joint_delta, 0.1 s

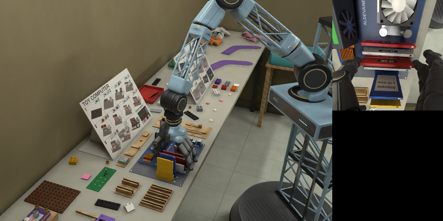R joints 25 48 30 110 -43 34 -106, 677 -21 50, 0 -1 -100, -77 64 0, 128, tips 0 -78 176, 30 95 176, 0 74 179, -30 96 176. Torso joints 516. Camera 1098 1171 1015, -27 -82 -50, -95 30 1

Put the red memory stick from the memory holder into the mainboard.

R497502497500498498503485t500510501i500500500m500485502r500500500
